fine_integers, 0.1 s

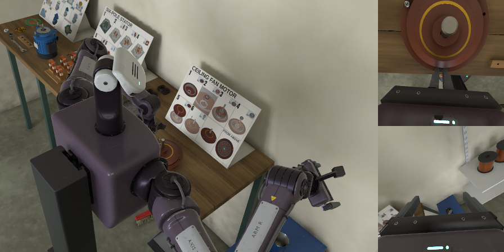R 464 -461 426, 81 -9 -57, -34 -88 -33, 110. L 337 200 54, 0 0 -100, -6 -100 0, 8. Base. Camera -364 -667 1266, 55 50 -67, 73 -68 9
46429,-46145,42646,-25738,7055,-13738,11000,33736,20035,5360,-31384,952,37,787,0,0,0

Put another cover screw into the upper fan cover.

46422,-46118,42618,-25748,7053,-13732,11000,33734,19996,5324,-31407,953,-74,2287,-3,15,1
